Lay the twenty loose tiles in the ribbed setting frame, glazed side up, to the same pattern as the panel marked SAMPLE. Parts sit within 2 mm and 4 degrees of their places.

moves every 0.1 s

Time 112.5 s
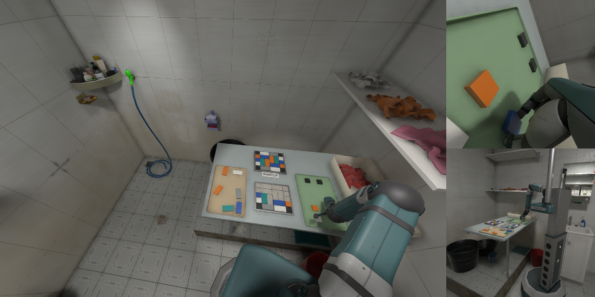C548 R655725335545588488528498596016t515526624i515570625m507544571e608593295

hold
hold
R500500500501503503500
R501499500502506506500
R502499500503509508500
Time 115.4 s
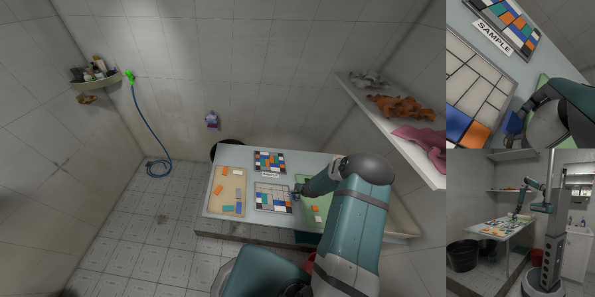C548 R604716351503597477529521593016t514526624i515570625m507544567e583577307

R477509508498494501500t501504499i501495499
R488506504
Rt501503500i501496499m500500501
R498500501t500504500
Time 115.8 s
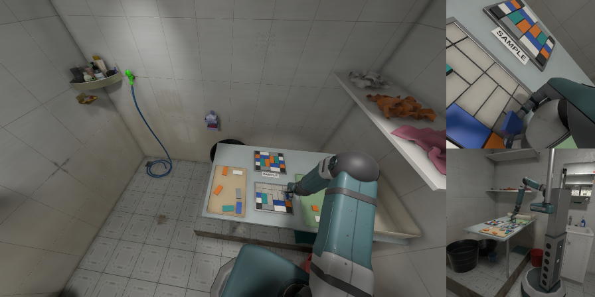C548 R598719353504597475523523594016t515525624i515569625m507544566e580579309

Rm500500502
hold
hold
R501503500500501501500
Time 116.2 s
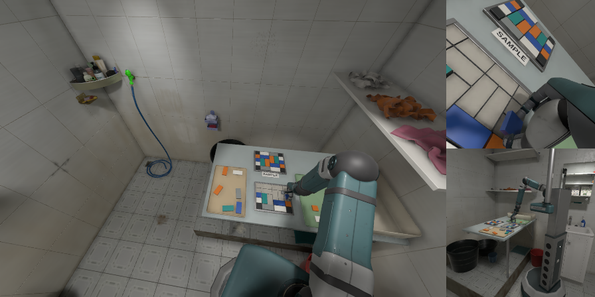C548 R598719354504597476524523594017t515525625i516569625m507544568e579579310

R502506501499502501500
R502508501
R501508501
R499506500
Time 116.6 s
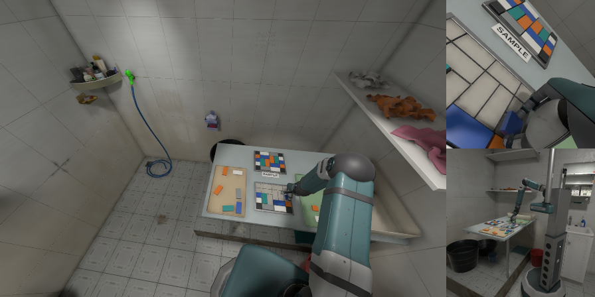C548 R598723354502597475525524594017t515525625i516569625m507544568e580582311

R499504500
R501502501
R503501501
R503500501
